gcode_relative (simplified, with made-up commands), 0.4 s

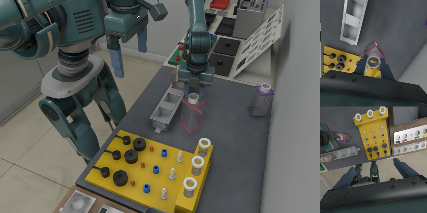R 366 -199 431, 0 0 -100, 0 -100 0, 110. L 486 -5 195, 1 0 -100, 99 12 1, 36. Base. Camera 626 -636 740, -29 68 -68, 92 39 0

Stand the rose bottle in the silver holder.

T2 G91 G1 X-34.9 Y6.8 Z2.9 A-0.2 B0.2 C35.1 S27.8
